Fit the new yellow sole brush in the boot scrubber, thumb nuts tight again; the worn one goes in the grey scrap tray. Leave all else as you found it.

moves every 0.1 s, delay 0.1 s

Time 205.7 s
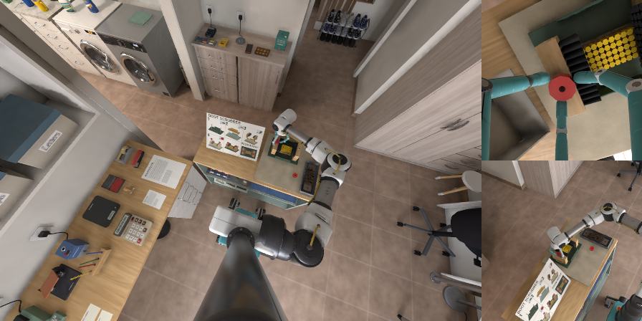C569 R570769392500600500529500404036t500476699i521512700m479512699e607673310

R499498500500508500500t500505498i492496497m507496498
R498498500500527500500t500512496i484491494m516491495
R498499500500548500500t500518493i476486490m524486490e498501501
R498498499500565500500i476487490
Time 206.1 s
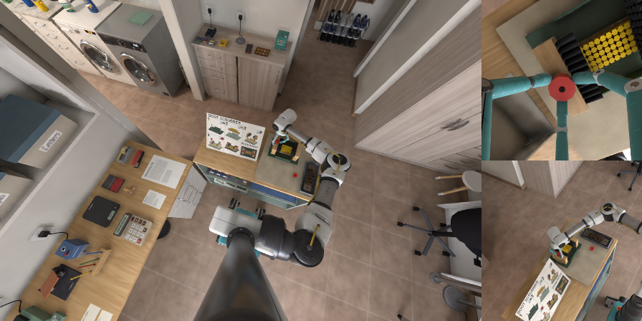C569 R570769392500600500515500401031t500479698i519511699m482512699e607673310

R499498499500573500500t500517495i475487490m522485491
R499498499501577500500t500517495i474487490m522484491
R499498499501578500500i473487490e500505499
R499498499501579500500t500518494i473487489m523483490
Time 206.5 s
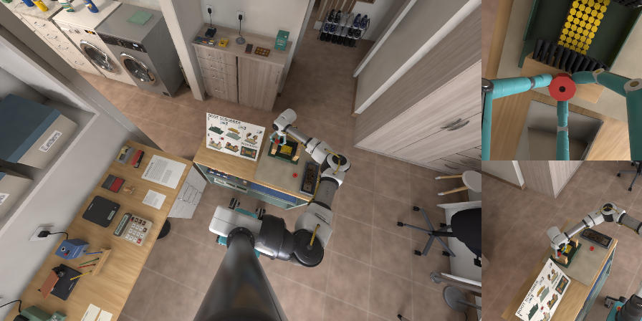C569 R570769392500600500444500417030t500479698i519510699m482511699e607674310

R499498499500579500500t500519494i472487489
R498498499500579500500e498505500
R498498499500580500500
R498498500501580500500
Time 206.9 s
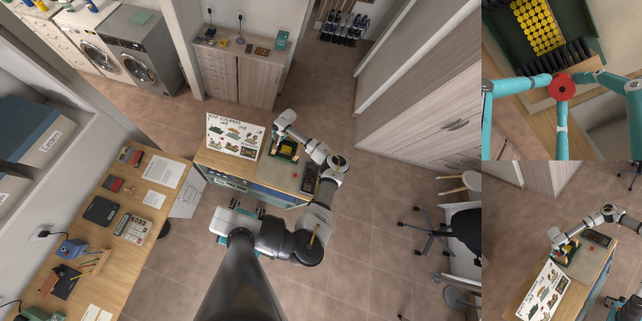C569 R570769392500600500401500485030t500479698i519510699m482511699e607676310

R498498500501579500500e499506499
R499498500501579500500
R499498500501579500500
R499498500501579501500e499506500
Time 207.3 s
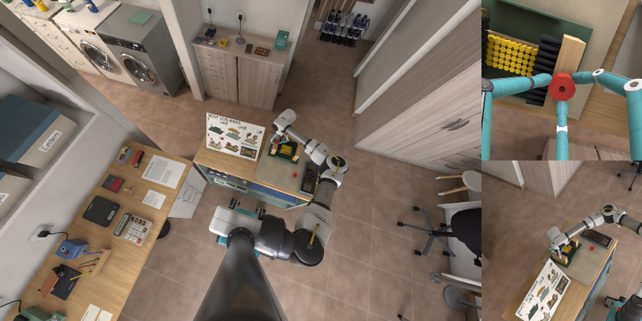C569 R570769392501600500422500563030t500479698i519510699m482511699e606678309

R499498500501579501500
R499498500501579500500
R499498500501580500500
R499498500500580500500e498508498
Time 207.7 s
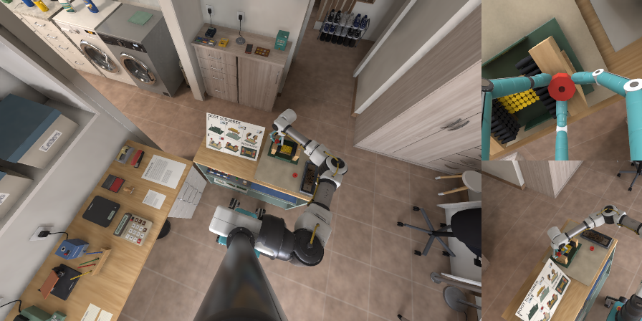C569 R570769392500600500493500600030t500479698i519510699m482511699e607680309

R499498500501580500500
R499498500501579500500
R499498500501579500500t500519494i473488489m524484489e498509498
R499498500501579500500
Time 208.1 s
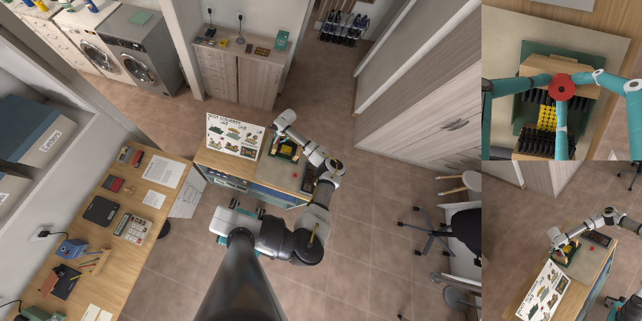C569 R570769392501600500569499572029t500479698i518510699m482511699e606683308

R499497500501579500500
R499498500501579500500e497510498
R499498500501576500500
R499497500501557500500i472490489m523482489
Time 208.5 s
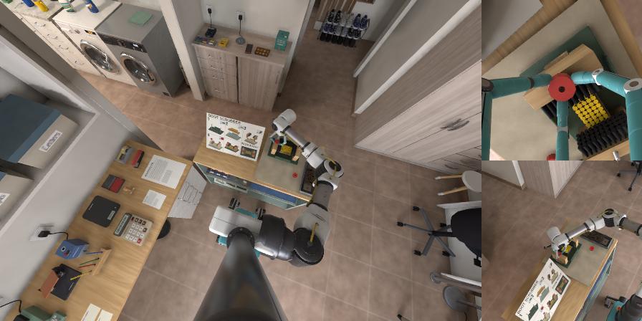C569 R570770392501600500600499499029t500479698i519509699m483512698e605686308

R499497500500535500500i471492489m522479489
R500497500500516500500i469494489m520476489
Ri469495489m519475489
Ri468496489
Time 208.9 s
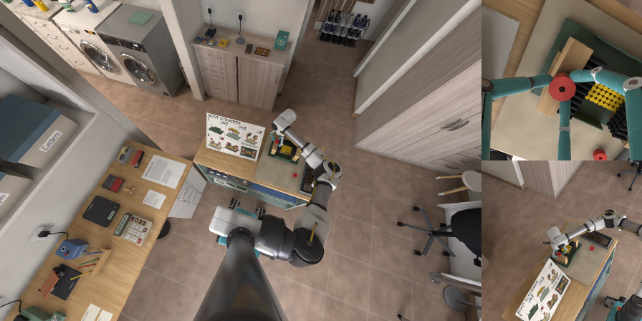C569 R570770392500600500592500461029t500479698i520507699m484514698e605688307

Ri468497489m518474489
Rt500514496i476497493m514480493
Rt500505499i492499498m505493498
Rt500499500i501500500m500501500
Rt500499500i501501500m499501500
